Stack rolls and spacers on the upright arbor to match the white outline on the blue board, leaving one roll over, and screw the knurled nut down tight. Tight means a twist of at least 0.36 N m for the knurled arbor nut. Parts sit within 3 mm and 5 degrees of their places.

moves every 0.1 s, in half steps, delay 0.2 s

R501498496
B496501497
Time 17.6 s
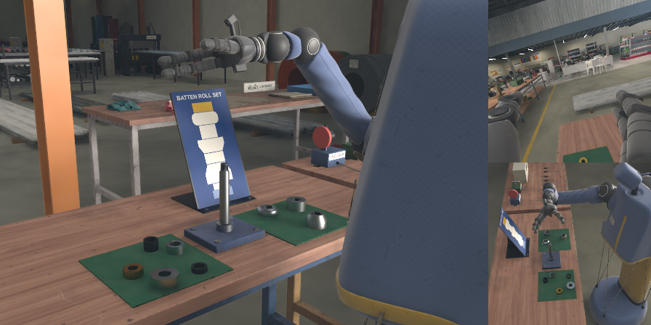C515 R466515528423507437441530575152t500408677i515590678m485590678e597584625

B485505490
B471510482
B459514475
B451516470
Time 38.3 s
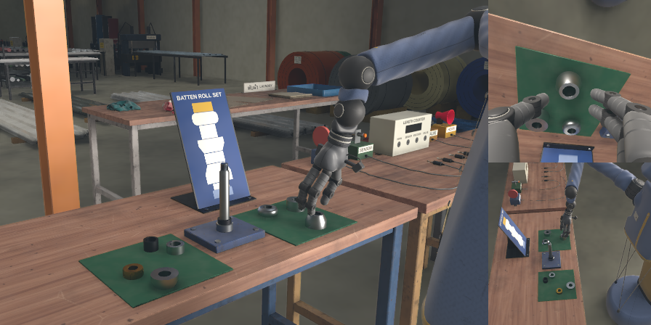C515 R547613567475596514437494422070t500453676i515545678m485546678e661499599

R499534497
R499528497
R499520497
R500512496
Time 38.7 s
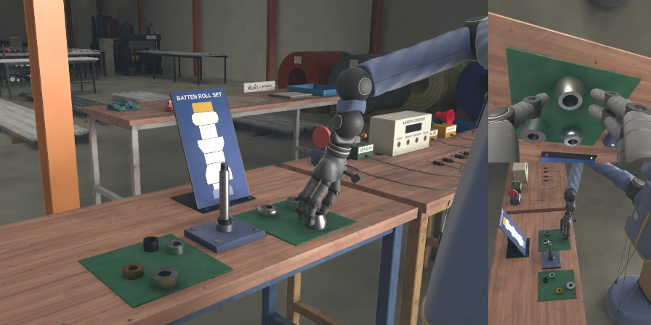C515 R547621567475596514437495422070t500453676i515545678m485546678e660504600

R501504498
R501500498
hold
hold
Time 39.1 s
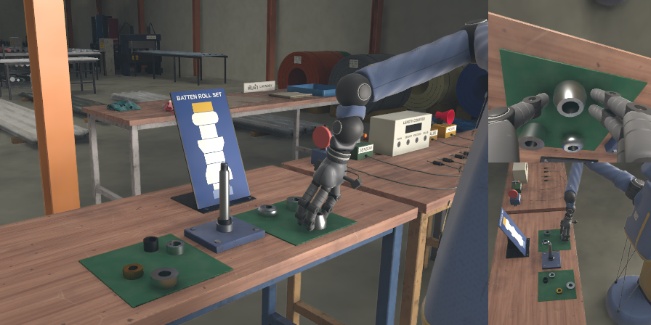C515 R547623567475596514437495422070t500453676i515545678m485546678e660505600

R499498497500498500500t500508500i500492500m500492500
R499498497500496500500t500512500i500488500m500488500
R501498498500496500500t500512500i500488500m500488500
R501498498500496500500t500503500i500497500m500497500
R501498498500496500500t500509497i500492498m500494498
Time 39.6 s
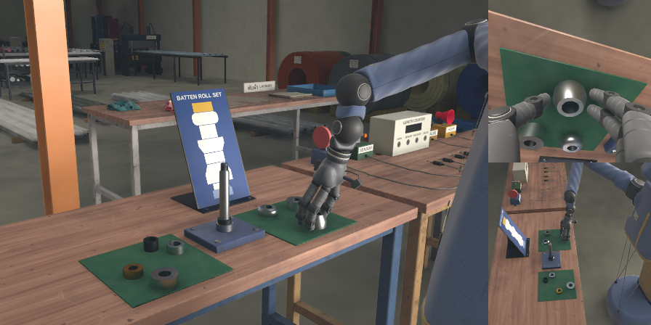C515 R547623567475596513439495421056t500461676i515540678m485538678e660506600

R501498498500494500500t500517495i500486497m500489497
Rt500519494i500483496m500486496
R500496496502496501500t500520495i500480496m500486497
Rm500486497
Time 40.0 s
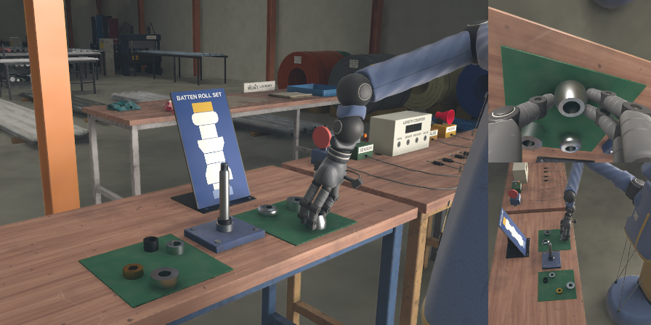C515 R547623567474596512442494419048t500465675i515538678m485532677e662506600

R499496497501498498500t500520495
hold
R499496497
R499488497
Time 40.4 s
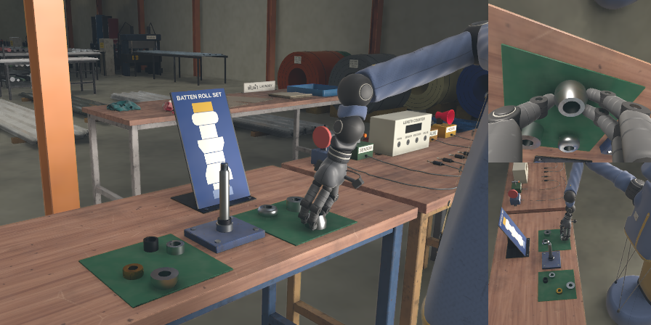C515 R547623567474596512443494418047t500465676i515537678m485531677e662506600

R498478496
R493464496e504484498
R488450492e499476497
R476434489e485468498
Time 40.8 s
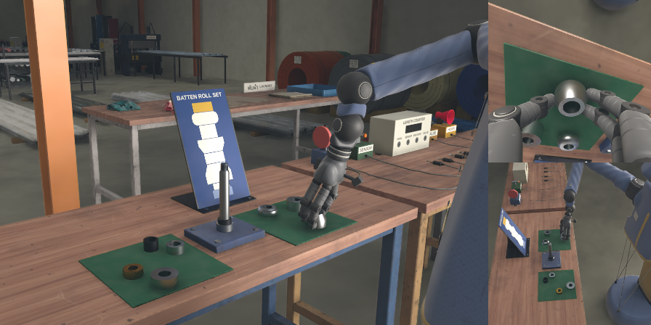C515 R547621567474596512443494418047t500465676i515537678m485531677e662504600

R462424485e472460499
R449422484500502500500e454452497
R437422479500504500500
R431422478500504500500
